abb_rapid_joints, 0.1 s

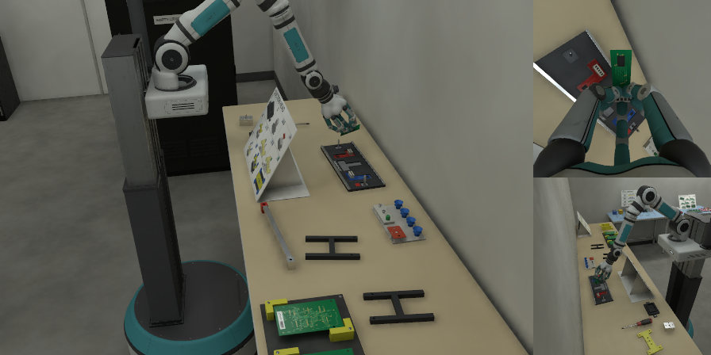R joints -4 46 109 0 -10 84, 686 45 144, 56 4 -83, 15 -99 5, 15, tips 0 -12 146, 11 -4 146, 13 17 146, -8 11 147, -22 -8 146. Torso joints 871. Base. Camera 228 -1739 977, 6 87 -50, 99 -10 -5
MoveAbsJ [-4.1,46.0,109.4,0.4,-9.6,84.4], vmax, fine, tool0;
g_MoveTo 15.2;
Set_thumb [0.0,-11.7,146.2];
Set_index [11.2,-4.1,146.0];
Set_middle [13.2,16.6,145.9];
Set_ring [-8.2,11.2,147.3];
Set_little [-21.9,-7.9,145.8];
Set_torso [870.7];
Set_base [0.0,0.0,0.0];

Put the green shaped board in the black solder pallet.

MoveAbsJ [-2.4,46.9,104.7,-2.6,3.0,99.6], vmax, fine, tool0;
g_MoveTo 0.4;
Set_thumb [1.0,-0.6,140.0];
Set_index [2.1,0.9,140.7];
Set_middle [3.3,6.1,138.5];
Set_ring [4.8,-6.9,133.3];
Set_little [-9.4,-3.1,139.4];
Set_base [0.0,0.1,0.0];
